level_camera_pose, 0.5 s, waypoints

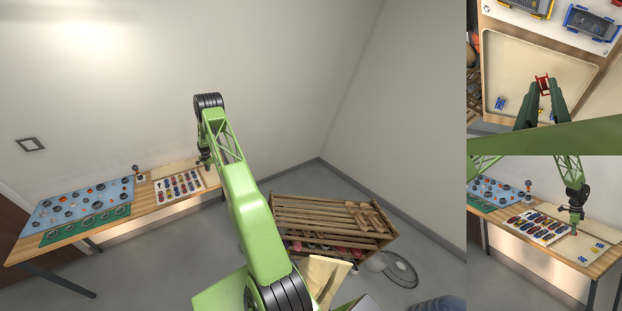R -209 873 940, 1 100 0, -86 0 52, 19. Base. Camera 931, 0 61 79, 100 0 0
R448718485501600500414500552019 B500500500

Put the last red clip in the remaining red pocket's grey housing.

R415719479500600501403501476015
